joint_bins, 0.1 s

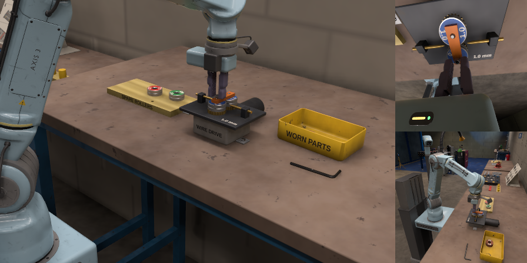R joints 37 14 14 97 -27 82 129, 468 -194 108, 1 -1 -100, 11 -99 1, 15. Torso joints 458. Camera -307 -804 478, 68 59 -43, 66 -75 2

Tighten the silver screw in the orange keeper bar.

135 129 137 127 126 129 90 83 128
